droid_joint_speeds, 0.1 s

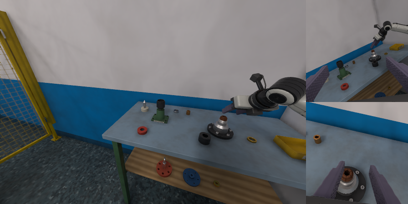R joints -28 79 54 118 57 -83 -136, 466 -566 141, 66 -37 -66, -49 -87 0, 55. L joints 31 43 30 136 -63 79 -10, 325 167 309, 37 -93 -7, -92 -36 -14, 128. Torso joints 214. Camera 158 -30 398, 87 -30 -40, -33 -95 0

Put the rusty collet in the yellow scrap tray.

[-0.08, -0.09, -0.16, 0.04, -0.10, 0.27, -0.05, 0.57, 0.00, 0.00, 0.00, 0.00, 0.00, 0.00, 0.00, 0.00, 0.000]
